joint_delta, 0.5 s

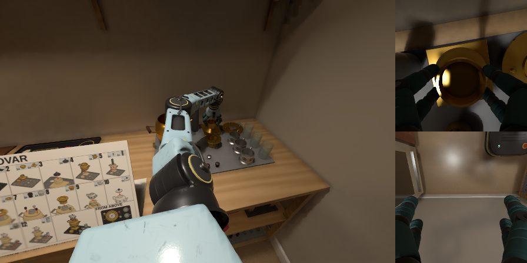R joints 25 127 -16 103 -54 94 91, 331 -477 1085, 0 0 -100, 0 100 0, 112, tips 19 -66 131, 19 66 131, -19 66 131, -19 -66 131. L joints 44 93 -53 53 -93 72 -48, 311 788 878, 5 27 -96, 98 -18 0, 57, tips 18 36 131, 19 -37 131, -19 -36 131, -19 36 131. Torso joints 621. Base. Head 78 36. Camera 70 87 1337, 17 79 -59, 98 -21 0

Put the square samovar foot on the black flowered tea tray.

R503500497500500500499500 L511508520508485527499481t500482496i500525494m500527493r500474493 B500500500
